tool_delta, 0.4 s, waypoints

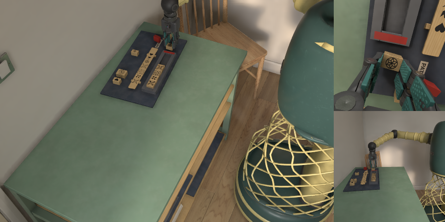R -15 1221 1477, 0 100 0, -90 0 44, 34. Camera 1272, -2 77 64, 100 3 0

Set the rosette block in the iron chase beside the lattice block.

R562490463500500494490
